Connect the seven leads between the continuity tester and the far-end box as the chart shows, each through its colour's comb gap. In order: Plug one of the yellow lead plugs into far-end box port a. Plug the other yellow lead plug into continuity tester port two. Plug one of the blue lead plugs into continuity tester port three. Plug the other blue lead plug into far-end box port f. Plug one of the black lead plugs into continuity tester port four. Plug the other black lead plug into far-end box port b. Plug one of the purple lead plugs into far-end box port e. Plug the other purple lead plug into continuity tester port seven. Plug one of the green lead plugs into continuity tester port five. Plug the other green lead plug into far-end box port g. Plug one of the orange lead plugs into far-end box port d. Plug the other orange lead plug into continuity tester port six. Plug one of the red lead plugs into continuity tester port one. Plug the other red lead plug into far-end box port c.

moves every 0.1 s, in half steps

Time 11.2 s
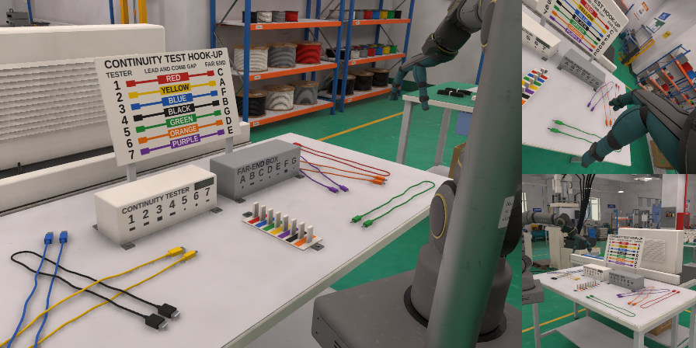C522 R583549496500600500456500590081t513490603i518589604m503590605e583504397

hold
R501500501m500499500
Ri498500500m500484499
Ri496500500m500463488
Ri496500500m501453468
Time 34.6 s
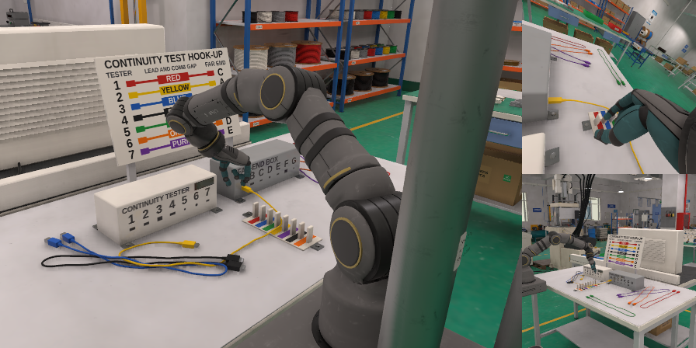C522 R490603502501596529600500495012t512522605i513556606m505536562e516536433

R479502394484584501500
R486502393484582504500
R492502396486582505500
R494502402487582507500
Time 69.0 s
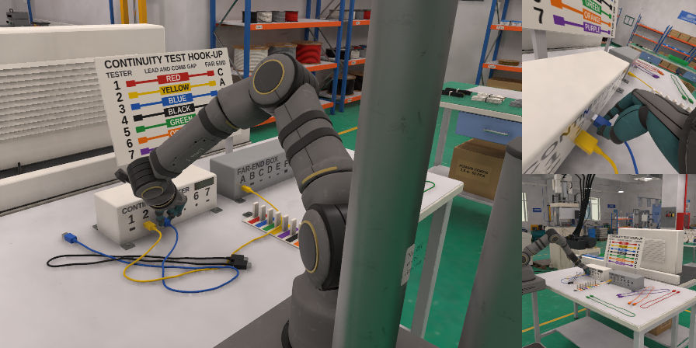C522 R452619483468591528563498578003t512529604i513550605m506538553e512532429

R484500509
R481500509
R480502510
R478502512
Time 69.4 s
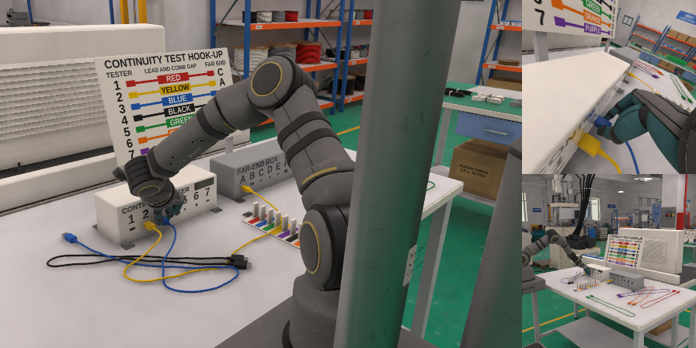C522 R451619484469591529564498577003t511529604i513550605m506538553e511533429

R480502513
R483502511
R483502511t505525488
hold
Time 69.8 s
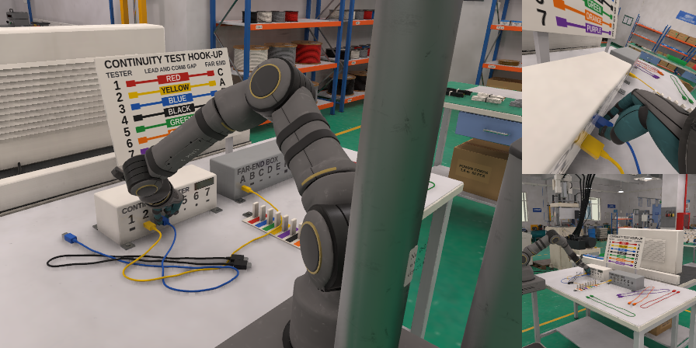C522 R450619484469591529564498577003t508529603i513550605m506538553e511534429

hold
hold
hold
R496502501t504513496i503485495
R503502497501496501500t501500500i500499500
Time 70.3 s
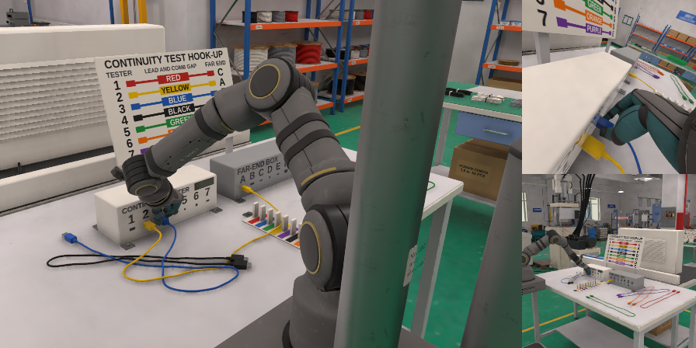C522 R450619484469591529564498577003t507529603i513551606m506538553e510534429

R512502492t500499500i500501500
R517502489500496500500t500498500
R519498488500496500500t500498500i500501499
R515490492t500498500i500502500
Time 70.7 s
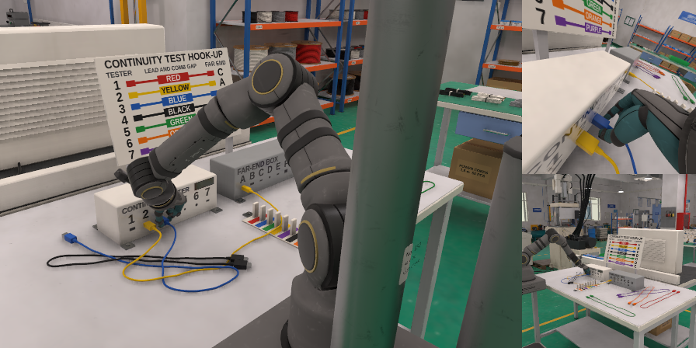C522 R452619483468590528562498578007t508526604i513553606m506538553e512532429

R510480493t502495500i500505499m500498503
R509472492t504495501i500504500m500499503
R514464479t504497501m500500505
R513458464m500500505
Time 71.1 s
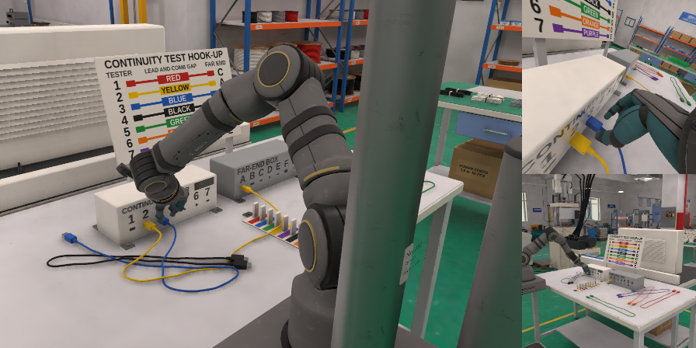C522 R454615481468590528562498579013t511522604i513558605m506537557e514529427

R495462445499500501500m500501504e512470475
R469472428499498501500t501500500m500500502
R432486416m500500502
R401494412499496501500
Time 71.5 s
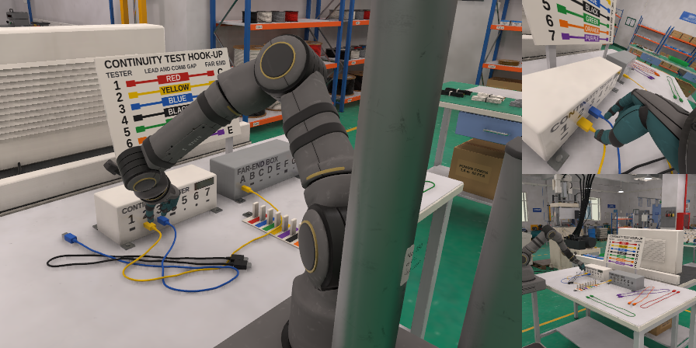C522 R449611470467590528561498579013t512522604i513558606m506537560e514525423

R376500424
R364504449m500500501
R361508481499498501500m500500501
R362510509
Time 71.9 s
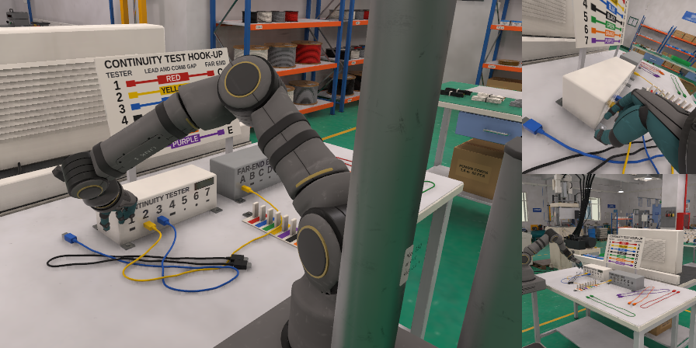C522 R430611462466590527561499580013t512522604i513558606m506537561e501532423

R377510526m500500501
R392508536500498503500
R418510532
R442504523
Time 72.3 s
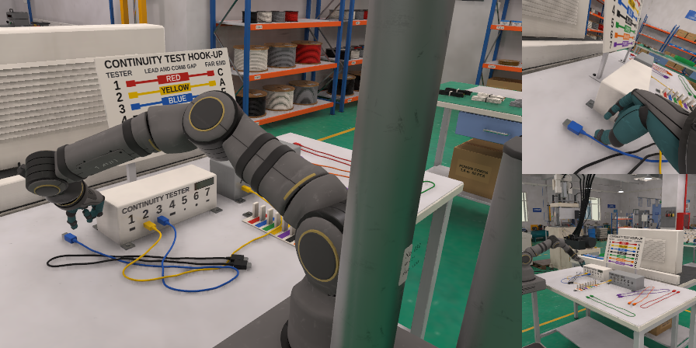C522 R411613466466590525560500580013t512522604i513557606m506537562e488546421

R467502514
hold
hold
hold
hold
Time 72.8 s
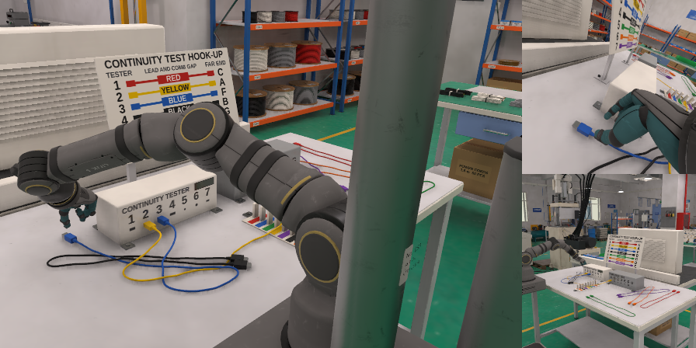C522 R408613467465590526560500580013t512522604i513557606m506537562e485550419

R494512508
R485528514
R478550520500498500500
R474562521
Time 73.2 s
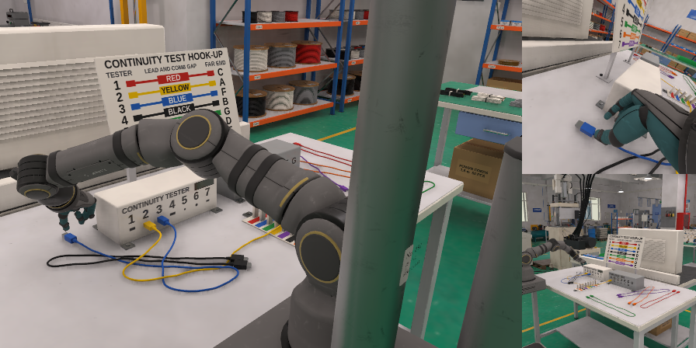C522 R406616469465590526560500580013t512522604i513557606m506537562e483554419

R479560519
R487550512
R494532505
hold
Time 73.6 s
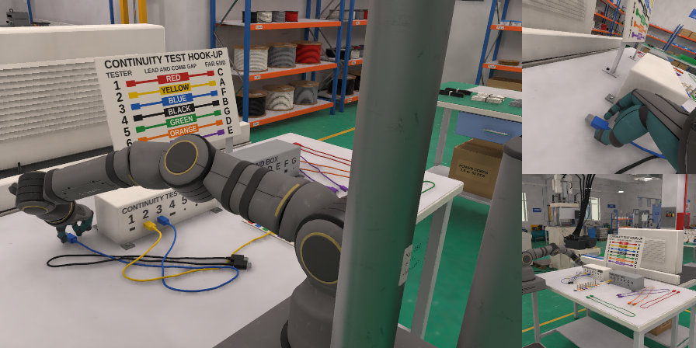C522 R403624471465590525559500581013t512522604i513557606m506537562e479562417

R500504500501500501500
hold
R501502501
hold
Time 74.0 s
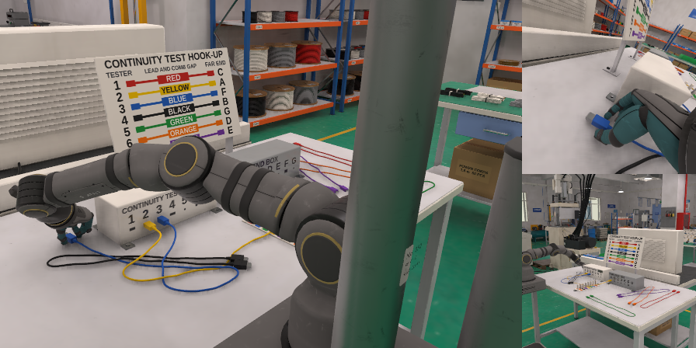C522 R403625471465590526559500581013t513522604i513557606m506537562e479563417

Rt500504500i500494500
hold
Rt500505500i500494500
Rt500504500i501493500
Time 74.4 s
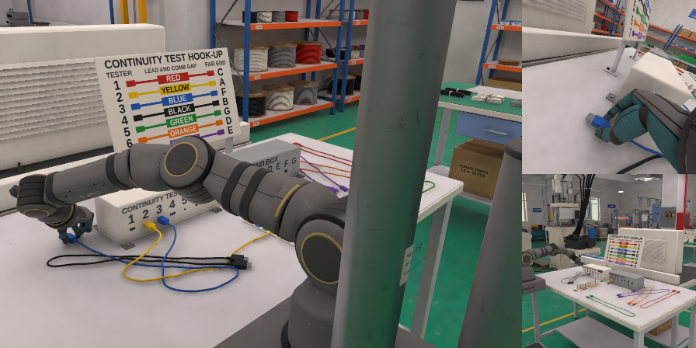C522 R403625471465590526559500581007t513526604i513552606m506537562e479563417

Rt500504500i501493500
Rt499501500i500497499
Rt500509497i501490496m500500499
Rt501518493i503482491m500500497
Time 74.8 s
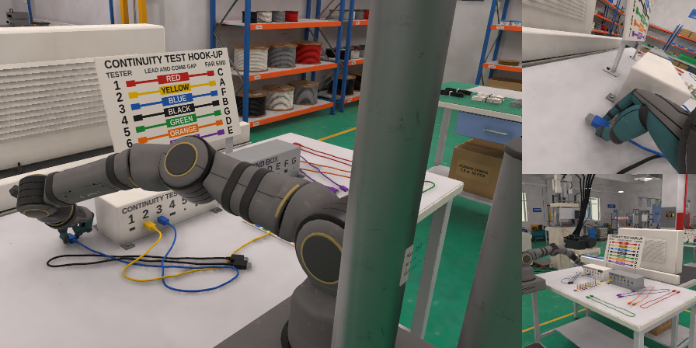C522 R403625471465590526559500581005t513526605i513550606m506537562e479563417

Rt502523490i504477489
Ri504479490m500500497
Rt502522491i504479490m500500497
hold
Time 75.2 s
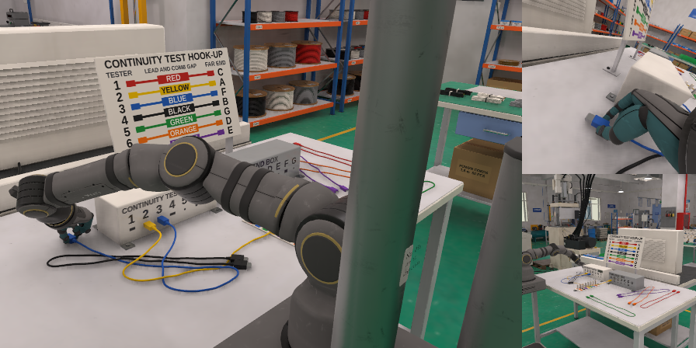C522 R403626471464590526559500581003t513528604i514549605m506537558e479563417

Rm500500497
hold
hold
R501484501m500500498
R501464501
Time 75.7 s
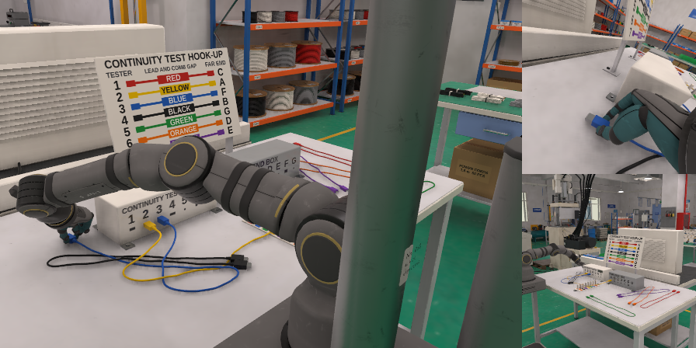C522 R403625471465590526559500581003t513527604i513549605m506537555e479562417

R503438500500502500500t502519493i504481492m500500498
R507424496500506500500t501512496i502488496m500501498
R521424484500518500500t501510497i502490497
R538438471500532500500
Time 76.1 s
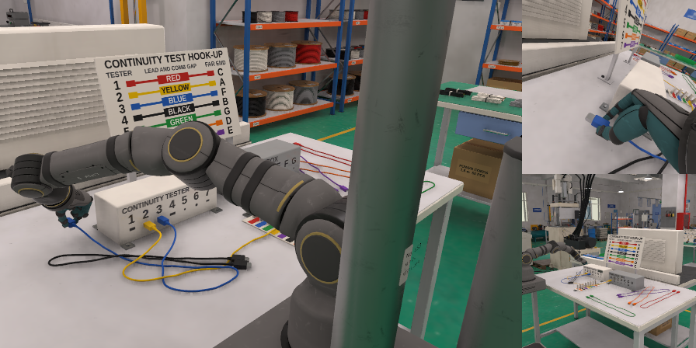C522 R405614470466590527563500578004t513527604i513550606m506538553e480557417

R560460456500552500500
R580478448500566500500t501512496i502487495
R602492455500576500500t501515495i502485494
R622498467500580500500t502517494i503482493
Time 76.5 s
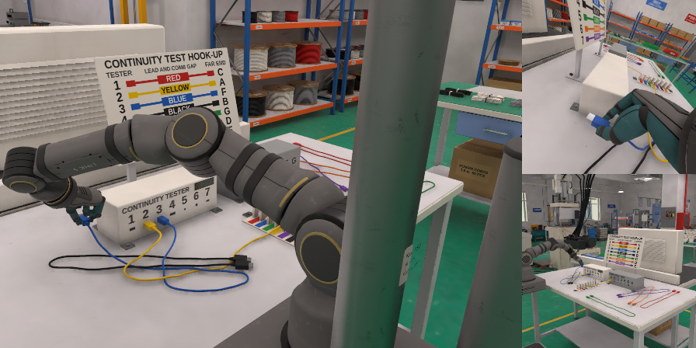C522 R417610463476590537585501553004t513527604i514549605m506538552e482551417

R641500488501582499500t502519493i503481492
R650500504501584499500t502521492i502479490
R649500515500584497500t503522491i499478489
R641500520499584499500t505522491e552490545
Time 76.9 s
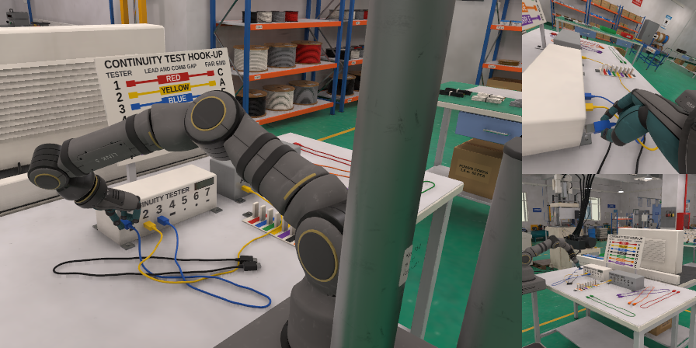C522 R437611463491589544598501518001t504529603i516547605m506538552e489546422

R632500526499584499500t514522491i501481490e545492537
R621500522499584499500t514522492e538494530
R617500515501584499500
R614500509501582499500
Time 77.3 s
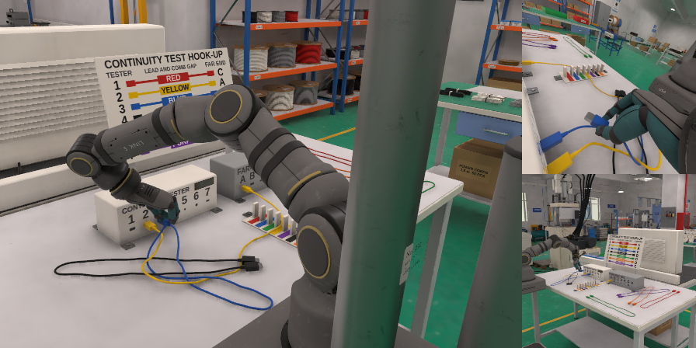C522 R459611466514589543595501468004t515527604i515548605m506538552e495544427

R606500503501576499500
R598500500499566499500
R575500499499552499500t500523490
R555498498499538499500
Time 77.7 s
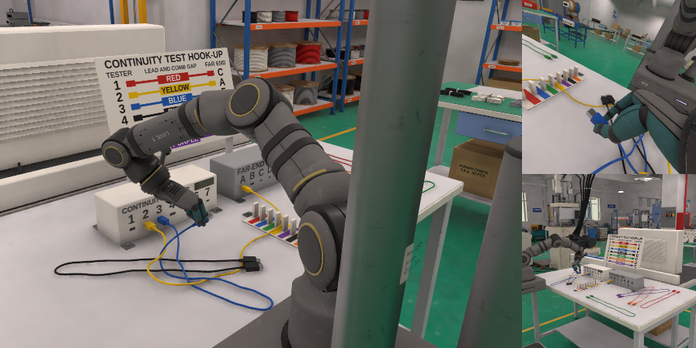C522 R474611466528589536578501437004t518527604i514549605m506538552e503542431

R531498499t498519492i502482492
Rt498512496i501489496
Rt498510497i499490497
hold
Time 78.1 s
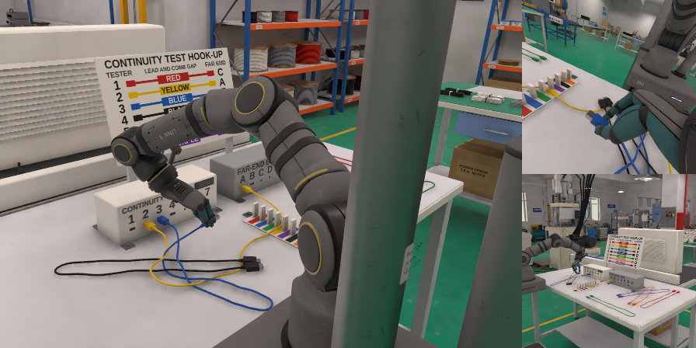C522 R477611466531589534574500432004t515527604i514550606m506538552e505541432

Rt501510497
hold
hold
B500495500
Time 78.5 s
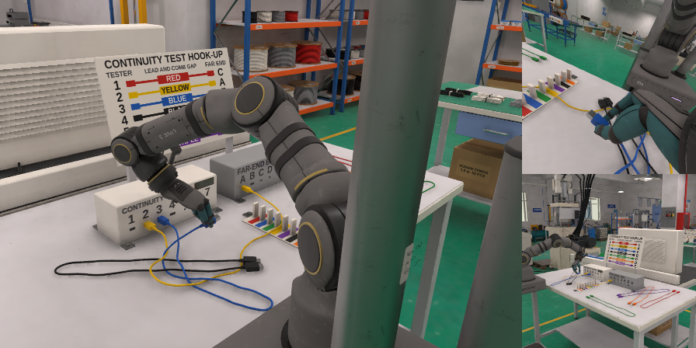C522 R477611466531589534574500432004t516527604i513550606m506538552e505542432

B500482500
Rt499510497 B500466501
B500452501
B499446501
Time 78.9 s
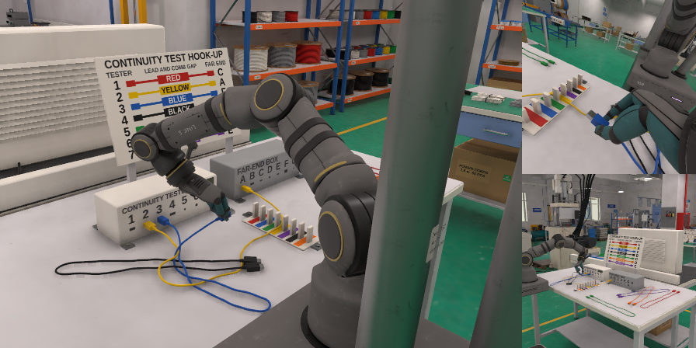C522 R487611476531589534574500432004t515527604i513550606m506538552e513542440

B499448501
B500459501
B500475501
hold
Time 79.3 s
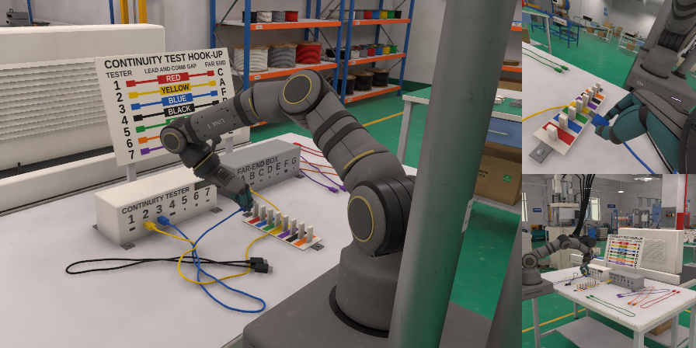C522 R497611487531589534574500433004t515527604i513550606m506538552e524542452

hold
hold
R501500501
hold
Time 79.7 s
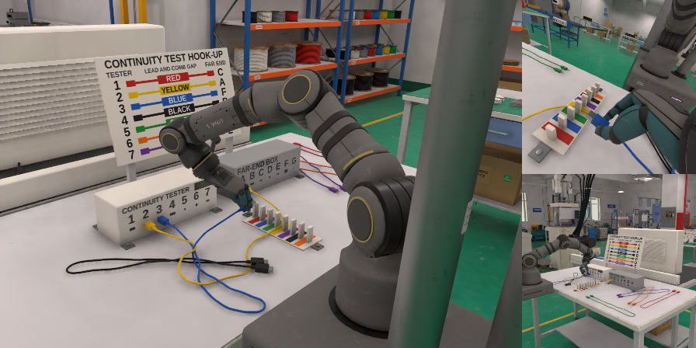C522 R496611486531589534574500433004t515527604i513550606m506538552e525542452

hold
Rt499510497i502489496
hold
hold
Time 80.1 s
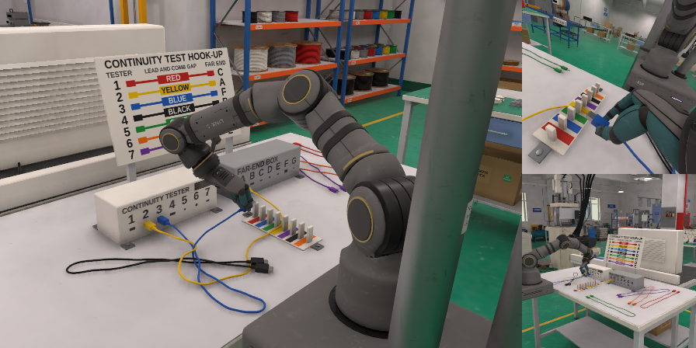C522 R496611486531589534574500433004t514527604i513550606m506538552e525542452

R512500513499500501500
R526502528496500504500
R547502552493502507500
R565504568490502509500
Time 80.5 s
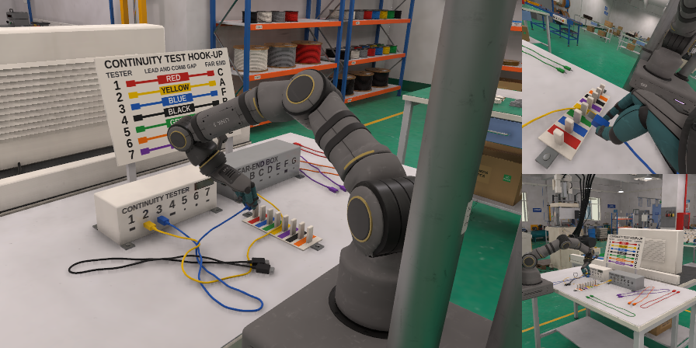C522 R500611491529590531574500432004t514527604i513550606m506538552e527542453

R578506583487502512500
R583508587487500512500
R574522578488500511500
R561536564
